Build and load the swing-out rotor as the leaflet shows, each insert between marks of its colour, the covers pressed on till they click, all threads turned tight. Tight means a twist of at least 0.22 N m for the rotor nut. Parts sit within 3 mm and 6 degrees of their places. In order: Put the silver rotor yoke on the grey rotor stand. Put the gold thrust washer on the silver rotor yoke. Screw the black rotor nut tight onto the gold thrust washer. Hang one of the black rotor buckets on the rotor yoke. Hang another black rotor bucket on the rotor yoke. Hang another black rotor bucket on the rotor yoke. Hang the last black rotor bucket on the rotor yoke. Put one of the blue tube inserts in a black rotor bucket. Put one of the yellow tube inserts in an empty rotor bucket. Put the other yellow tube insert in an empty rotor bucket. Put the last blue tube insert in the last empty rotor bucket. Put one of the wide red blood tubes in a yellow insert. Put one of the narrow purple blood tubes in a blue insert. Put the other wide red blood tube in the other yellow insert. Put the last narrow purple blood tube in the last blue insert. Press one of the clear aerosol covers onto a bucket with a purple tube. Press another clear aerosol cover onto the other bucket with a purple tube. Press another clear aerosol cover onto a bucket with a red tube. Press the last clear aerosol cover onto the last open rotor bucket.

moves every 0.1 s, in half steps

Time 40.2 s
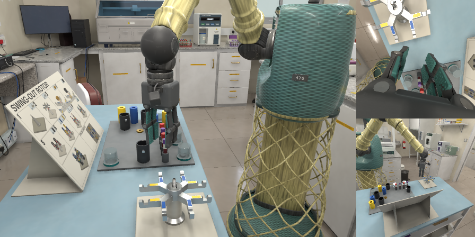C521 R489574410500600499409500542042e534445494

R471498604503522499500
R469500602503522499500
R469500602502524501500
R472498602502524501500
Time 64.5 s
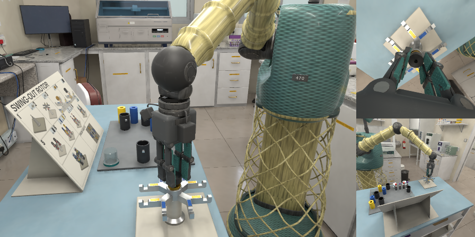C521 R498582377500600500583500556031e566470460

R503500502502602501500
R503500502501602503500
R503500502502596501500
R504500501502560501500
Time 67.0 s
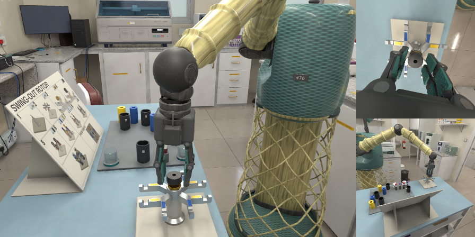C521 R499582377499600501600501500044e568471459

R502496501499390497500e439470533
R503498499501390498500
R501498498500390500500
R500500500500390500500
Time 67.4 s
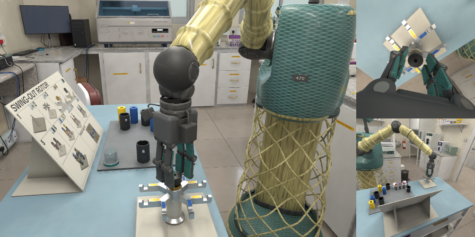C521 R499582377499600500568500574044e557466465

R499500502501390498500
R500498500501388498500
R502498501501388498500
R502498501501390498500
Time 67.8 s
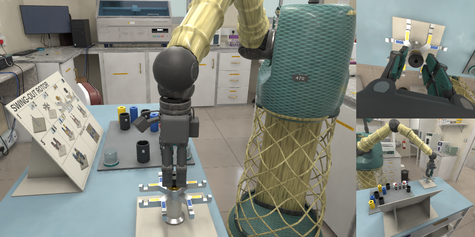C521 R499582377499600500491499600044e546464470

R500500500498390499500
R500500500498392499500
R500500500501390498500e440508527
R502500501501390498500
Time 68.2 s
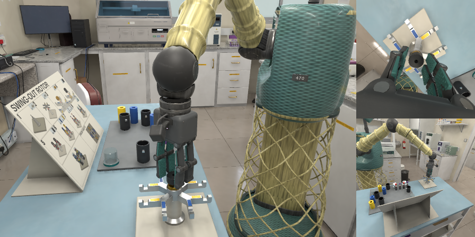C521 R499582377499600500428500569044e534465476

R500500500500390500500
R502500501500390500500
R503500499501390498500
R500500500501390498500
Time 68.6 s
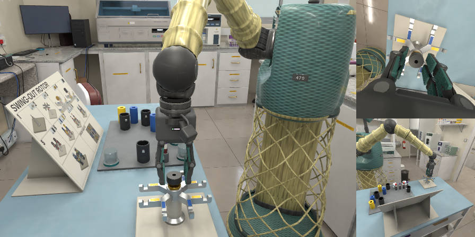C521 R499582377499600500401500483044e523468481

R500500500500390500500e450524524
R502500501500390500500
R502500501500390500500
R500500500501390498500
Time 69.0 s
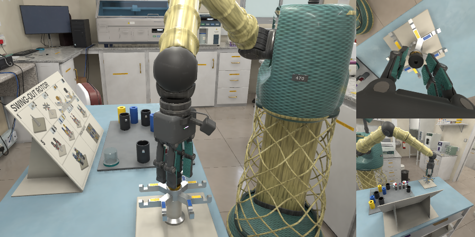C521 R499582378499600500446500416044e513473485

R500500500501390498500
R500500500499388497500
R502500501498388499500
R500498500500390500500e466530515
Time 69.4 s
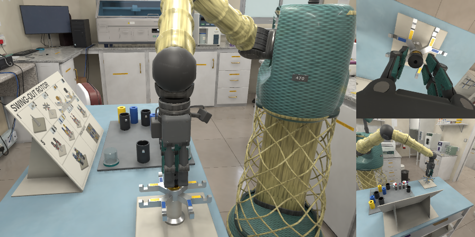C521 R498582378500600500525500403044e506479489

R503500499500390500500
R501500498500420500500
R502500501500462500500
hold
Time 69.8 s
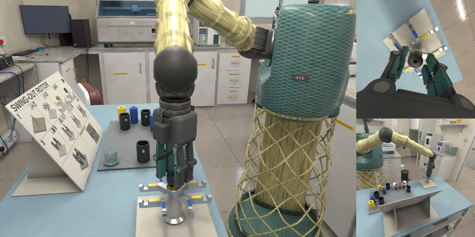C521 R498582377499600500574501433044e501483490

hold
R501500498500502500460
R501500498500500500460
R500500500500500500460
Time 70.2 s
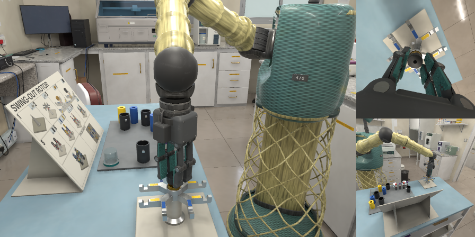C521 R498582378499600500574501433030e501483490

R503498499500500500470
hold
R503498499500530500500
R503498499500574500500
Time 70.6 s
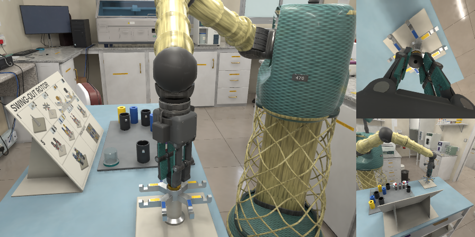C521 R498582377499600500568501427029e502482490

R503498499500602500500e523478491
R503498499500610500500
R503498499500610500500
R503498499499612502500
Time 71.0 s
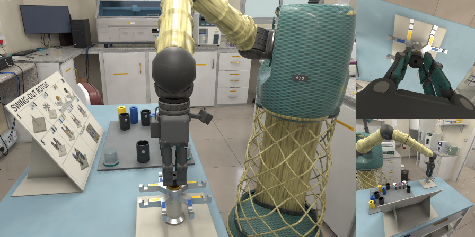C521 R498582377500600500507500400029e508477487

R503498499499610502500
R503498499499610502500e534474485
R503498499499610502500
R503498499499612502500
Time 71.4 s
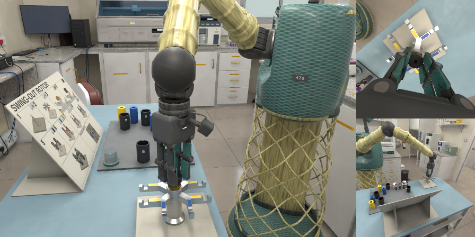C521 R498582377500600500424500435029e515472484

R503498499499612502500
R503498499502610501500
R503498499502610501500
R503498499501610503500
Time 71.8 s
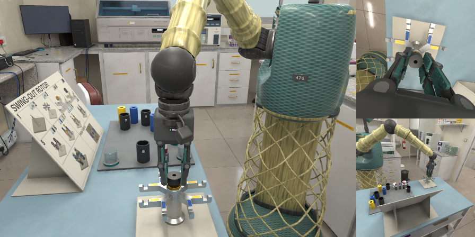C521 R498582377500600500401500512029e526467479

R503498499501610503500
R503498499501612503500e549490478
R503498499501612503500
R503498499499610502500
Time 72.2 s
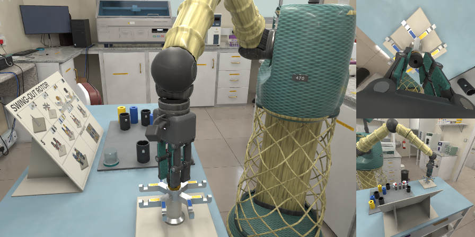C521 R498582377500600500442500581029e536465475

R503498499500610500500
R503498499502610501500
R503498499502610501500
R503498499501610503500
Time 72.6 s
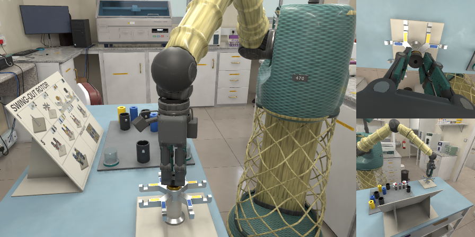C521 R498582377500600500520500598029e548465469

R503498499501612503500
R503498499502612501500
R503498499500610500500
R503498499500610500500
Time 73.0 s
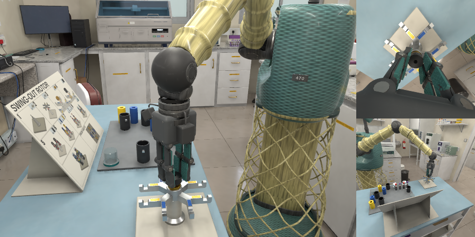C521 R498582377500600500586500551029e560467463

R503498499502610501500
R503498499502610501500
R503498499500582500500
R503498499499538502500
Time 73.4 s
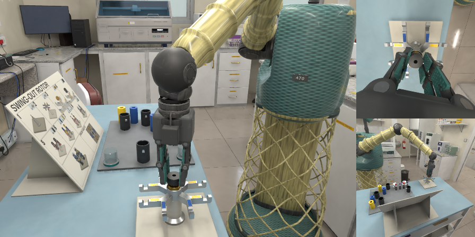C521 R498582377500600500598500479029e569471459

hold
hold
R502498501500500500500
hold
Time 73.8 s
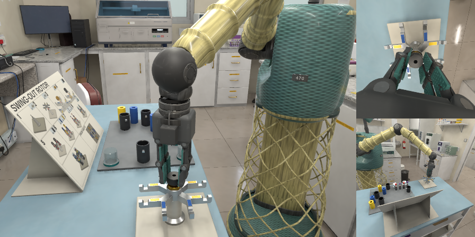C521 R498582377500600500597500474029e569472459

hold
hold
R503498499500498500515
hold
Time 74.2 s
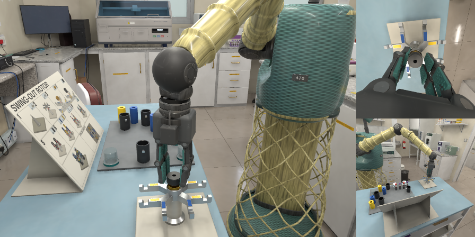C521 R499582377500600500597500474044e569472459

hold
R499502502
R499502502500494500500
R500500500500458500500
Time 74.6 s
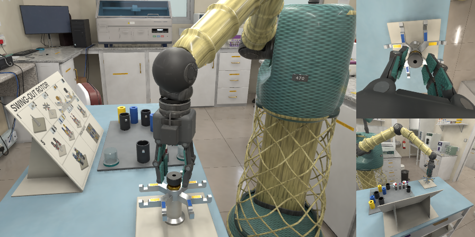C521 R499582377500600500598500480044e569471459

R502498501500414500500
R502498501500394500500
R500500500500390500500
R500498500500390500500
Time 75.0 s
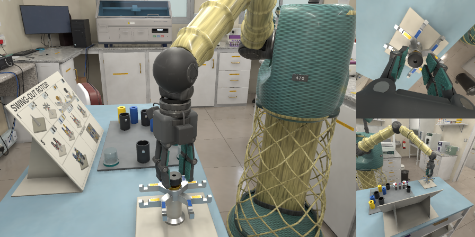C521 R499582377499600500584501555044e561468463

R500498500501390498500
R500500500501390498500
R500500500500388500500
R500500500500390500500
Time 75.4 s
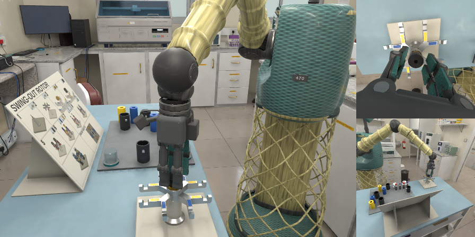C521 R499582377499600500526500597044e550465468

R502498501500390500500
R502498501501390498500
R500498500501390498500
R500500500500390500500
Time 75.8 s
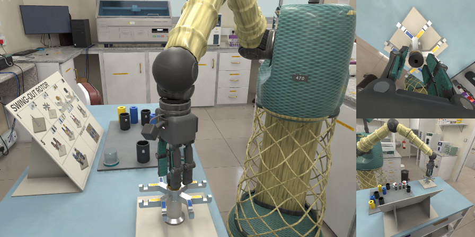C521 R499582377499600500438499579044e539465473

R500500500500390500500
R502498501501390498500e440512527
R500500500501390498500
R500502500500390500500
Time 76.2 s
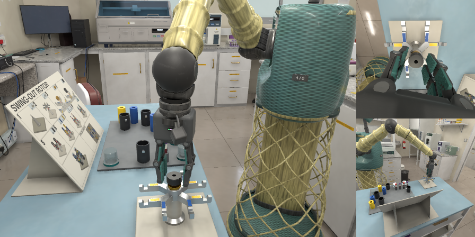C521 R499582377499600500402499518044e527467479

R503502499500390500500
R503498499501388498500
R500498500501390498500
R499500502499390497500
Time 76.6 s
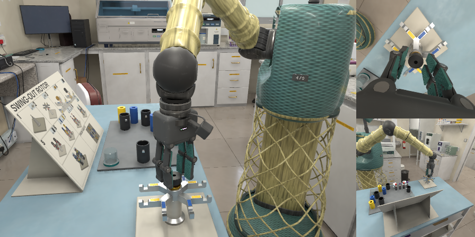C521 R499582377499600501427500432044e518471483

R500500500498390499500e451528522
R503500499500390500500
R503500499500390500500
R502500501501390498500
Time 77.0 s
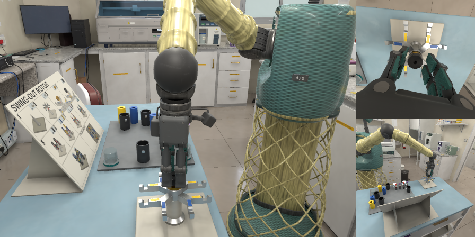C521 R499582377499600500500500400044e509476487

R500500500501390498500
R500500500500390500500
R502500501500394500500e468530515
R500498500500430500500
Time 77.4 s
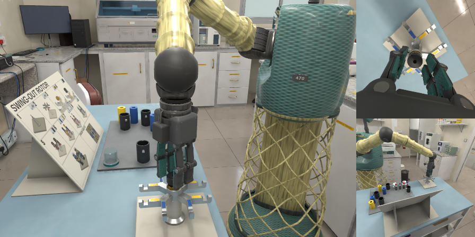C521 R499582377499600500571501429044e502482490

R500500500
hold
hold
R502498501500500500460
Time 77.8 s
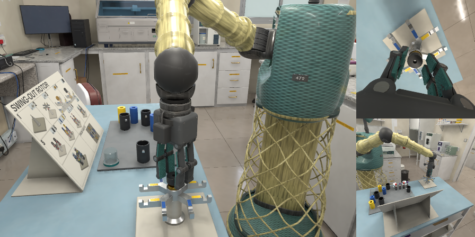C521 R499582377499600500574501433044e501483490

R502500501500500500460
R500500500500500500460
hold
R503500499498504499500
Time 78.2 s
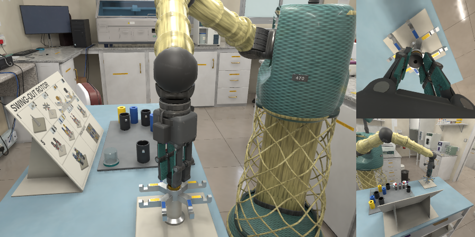C521 R498582377499600500574501432029e501483490

R503500499498542499500
R503500499500584500500
R503500499500606500500
R503500499500610500500
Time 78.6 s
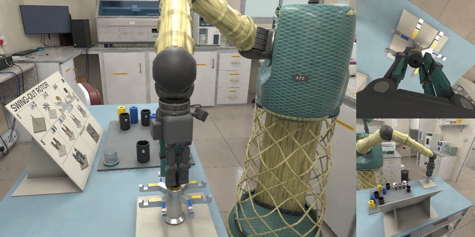C521 R498582377500600500522500402029e505479489

R503500499500612500500e532474485
R503500499500612500500
R503500499500610500500
R503500499501610503500
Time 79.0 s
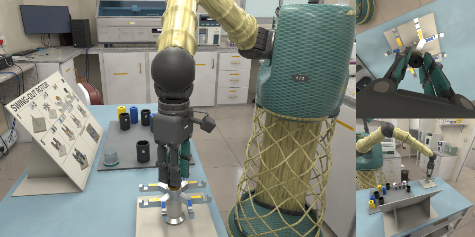C521 R498582377500600500443500418029e512474485

R503500499501612503500e542476480
R503500499502612501500
R503500499500610500500
R503500499499610502500
